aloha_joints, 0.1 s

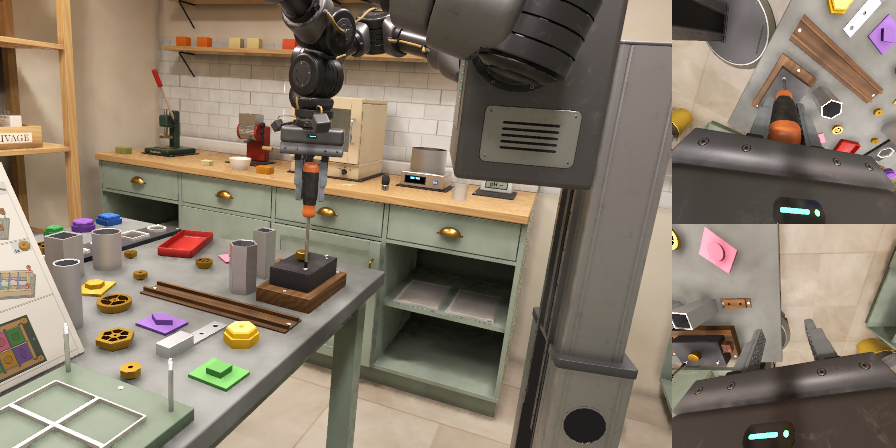R joints 111 44 -127 115 -64 5 -23, 470 -330 182, 0 0 -100, 0 -100 0, 56. L joints 107 -5 -105 114 -69 9 127, 377 -17 216, 0 0 -100, 99 15 0, 29. Torso joints 873. Base. Camera 161 867 388, 18 -95 -24, -98 -20 7
[1.866, -0.082, -1.830, 1.991, -1.196, 0.160, 2.215, 0.26, 1.941, 0.769, -2.213, 2.007, -1.118, 0.086, -0.397, 0.51, 0.873, 0.000, 0.000, 0.000]

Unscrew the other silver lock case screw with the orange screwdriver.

[1.850, -0.076, -1.816, 1.989, -1.216, 0.153, 2.429, 0.00, 1.941, 0.768, -2.214, 2.005, -1.117, 0.087, -0.397, 0.51, 0.873, 0.000, 0.000, 0.000]
